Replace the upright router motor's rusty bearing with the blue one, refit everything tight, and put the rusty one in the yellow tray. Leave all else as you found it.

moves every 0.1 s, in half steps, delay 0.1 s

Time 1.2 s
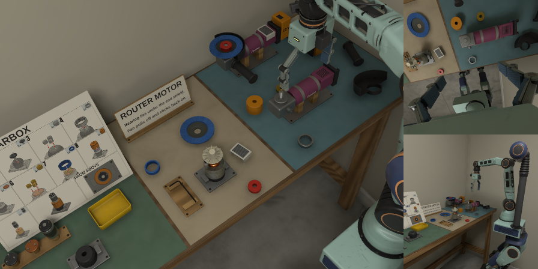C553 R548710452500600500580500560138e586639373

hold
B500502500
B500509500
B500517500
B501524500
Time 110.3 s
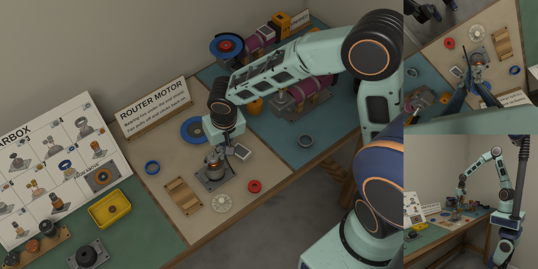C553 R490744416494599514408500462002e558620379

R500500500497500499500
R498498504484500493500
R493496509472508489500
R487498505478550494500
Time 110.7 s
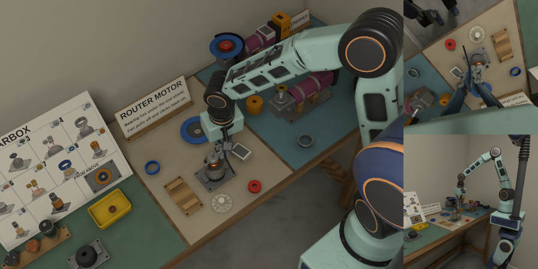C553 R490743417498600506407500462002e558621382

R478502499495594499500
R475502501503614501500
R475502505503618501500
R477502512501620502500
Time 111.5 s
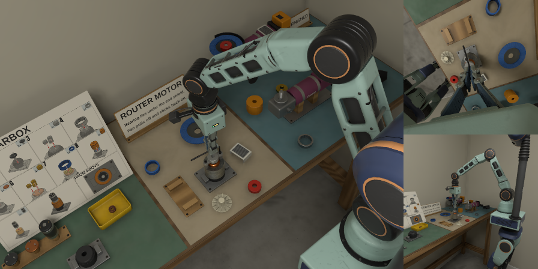C553 R482743421500600500463500593002e546625384

R501502525501618502500
R505502525502620499500
R509502523502612499500
R508502514502572499500
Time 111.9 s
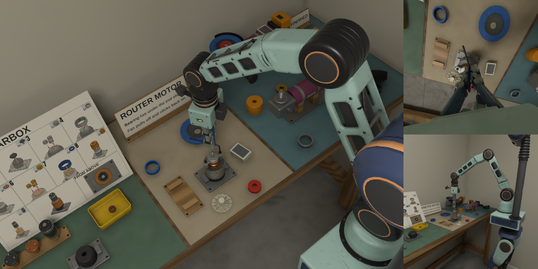C553 R482743426499600500547501588002e543626382

R503502505502528499500
hold
R501502502499504498500
hold
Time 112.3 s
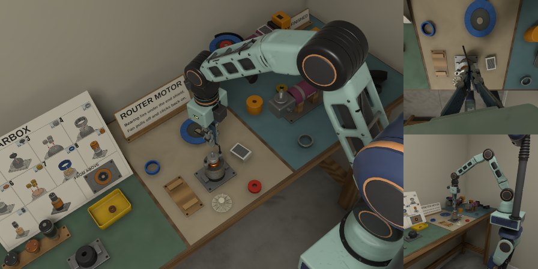C553 R483743427500600501564500577002e542626381

hold
R499502498500488500500
R496498498500476500500
R498490497500482500500
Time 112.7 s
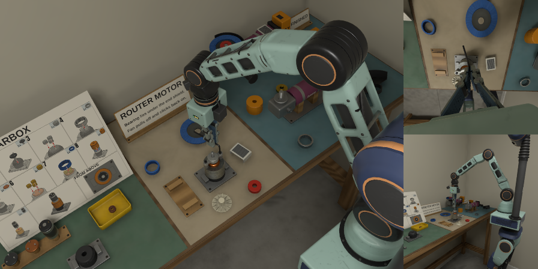C553 R482743427500600500561500579002e542626381

R496478498500486500500
R483460487502454499500
R466452474503418498500
R452476463505400497500
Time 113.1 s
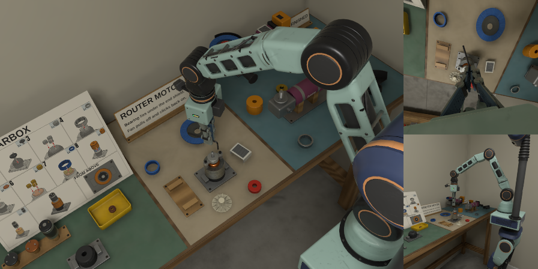C553 R481738426500600501543499591002e543625380

R442500458504396500500
R438518455504396500500
R439526457505396501500
R442534458505396504500
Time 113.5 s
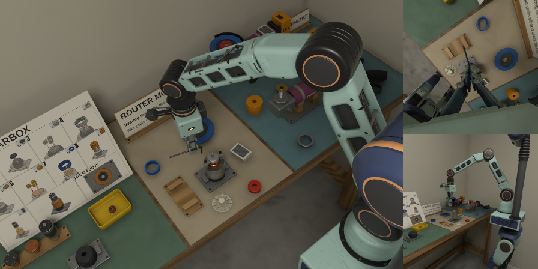C553 R469737417499600505467495594002e541626381

R446540460503396505500
R450546462502394503500
R452550463500396504500
R457558467500396507500
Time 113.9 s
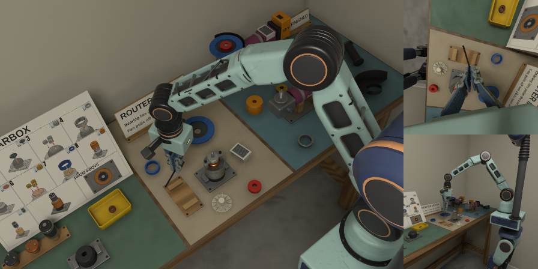C553 R457745408493600505410492543002e536631386

R465562472500394507500
R477558481499396505500
R489552490499402505500
R500542500499440505500
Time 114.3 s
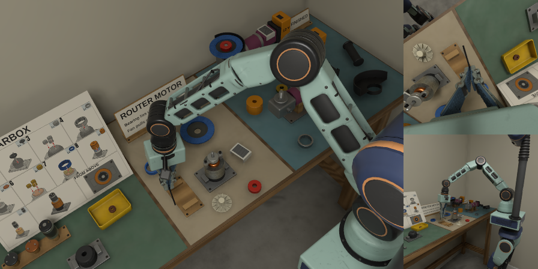C553 R449758402489599497406488467002e531641397

R509536507498478504500
R516522511496498505500
R524512516493500509500
R524506516493500511500
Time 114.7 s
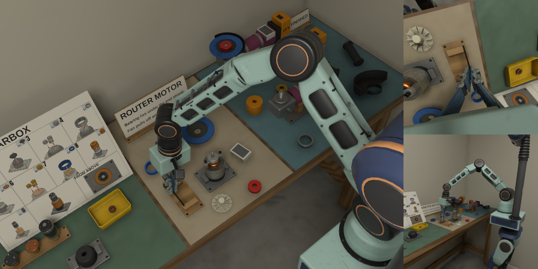C553 R451766403486599491419483444002e532646405

R523510514492502510500
R520516514492502510500
R518518510493500509500
R519516512494500506500
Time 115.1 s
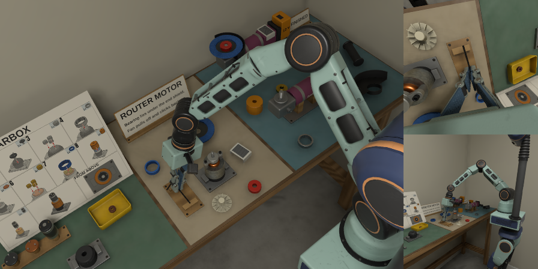C553 R455768406477596485421472445003e541647411

R518514510496500505500
R512512509498500501500
R508512505501500497510
R501508502502500496505
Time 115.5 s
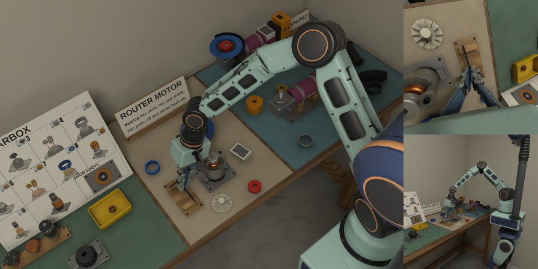C553 R458771408474595483422469445003e545649415

hold
R500500500
hold
hold
hold
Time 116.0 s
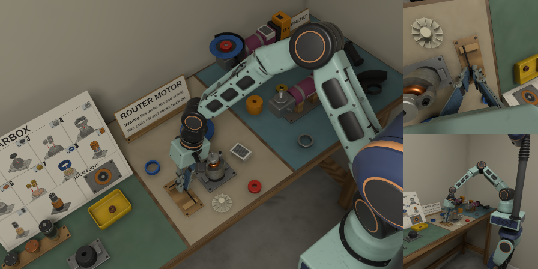C553 R458772408476596484422471445011e544649414

hold
R504488502
R508476502500508500506
R520464495503548493500
R531456486504588488511
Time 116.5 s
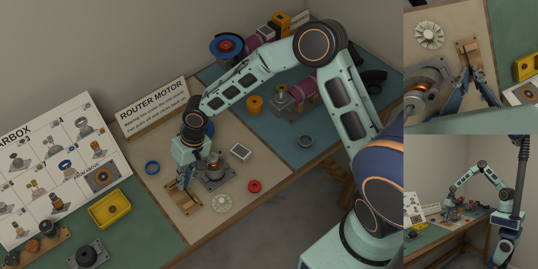C553 R460769409475596486418472451016e545647413

R541462475503608486500
R554478473500612484506
R560490471497612483500
R563498469495612484505
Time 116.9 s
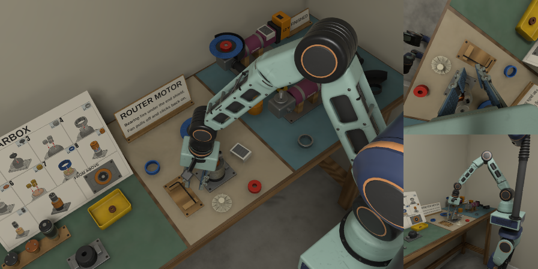C553 R470762403483598504405482525028e541630389

R562504468492612486500
R559510470488610488500
R548516476485610490500
R537520480484604493500
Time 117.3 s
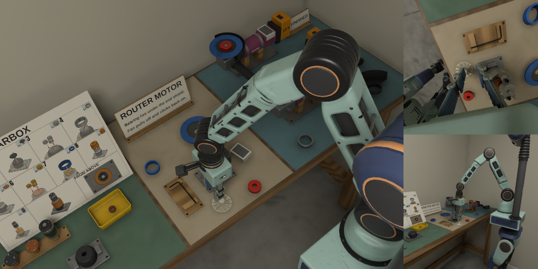C553 R482763397495600506445492583033e538625375

R519514489491564496500
R507504496496524498500
hold
hold
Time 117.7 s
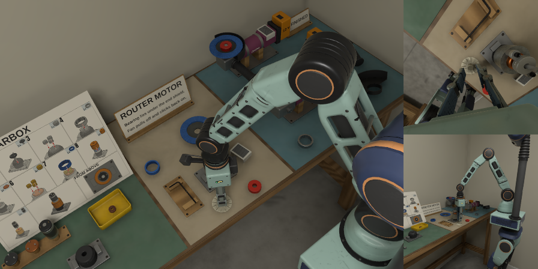C553 R487765395500600500492500600033e537626374

R497516499
R497530499
R499532498
R500524500501500502467
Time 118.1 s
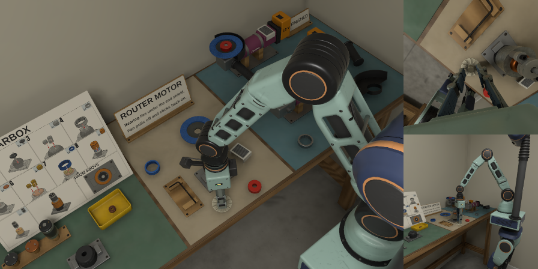C553 R486769395501600500492500600033e534627375

R502514499
R500506500
hold
hold
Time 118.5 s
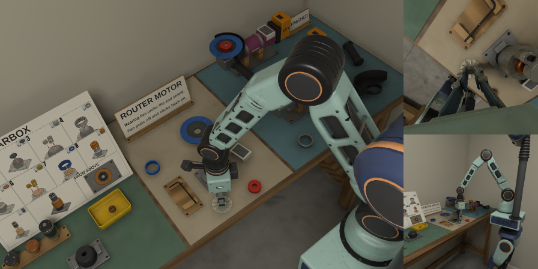C553 R486771394500600500492500600017e533629376

hold
R499502503
R499484503
R499460505500506500500
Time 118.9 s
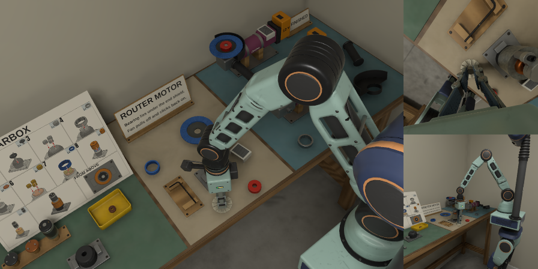C553 R486771394500600500492500600016e533629376

R499426510500538500500
R496404521500572500500
R492400537500588500500
R491408555499590498500
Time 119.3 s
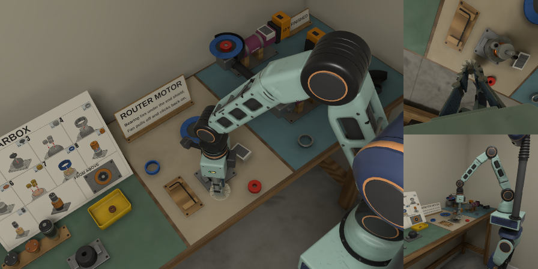C553 R486754398499600500528500596016e541623370

R487420573499592498500
R486438583500592500500
R486468578500592500500
R489496563500584500500
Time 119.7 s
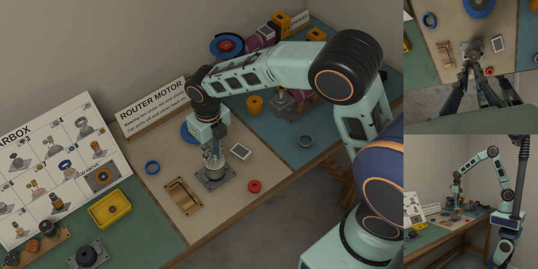C553 R483739411500600500577500563016e544621369

R493508535502554499500
R497504511
hold
R502500499501500502500
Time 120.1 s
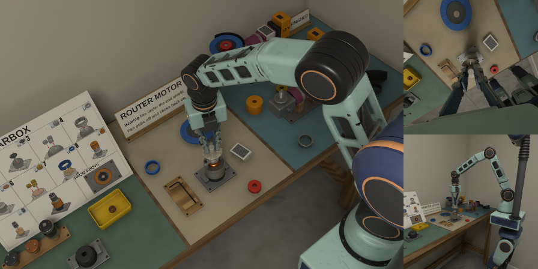C553 R482739420500600500596500527016e540624372

hold
hold
R498502501
R498506501
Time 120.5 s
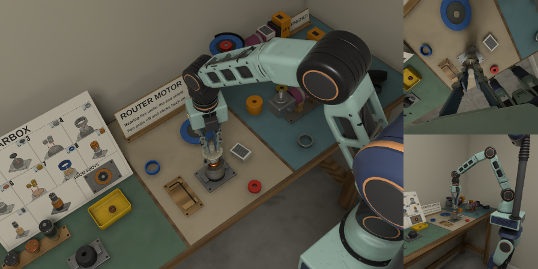C553 R482739419500600500596500527016e540623371

R500512500
R500518500
R500520500
R500520500
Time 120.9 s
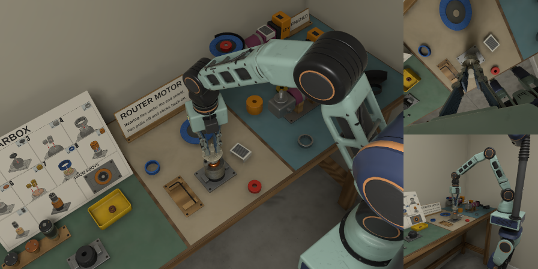C553 R482742420500600500596500527016e539624372

R500522500
R500526500
R500534500
R500542500e479512503
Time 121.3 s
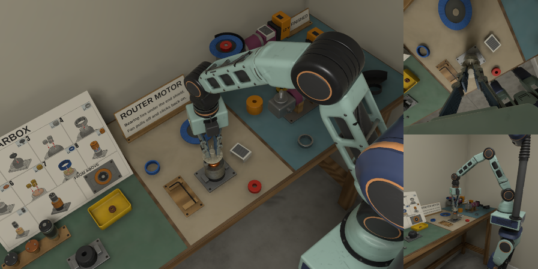C553 R482745420499600500596501527016e538625373

R500542500
R500540500
R500528500
R500516500
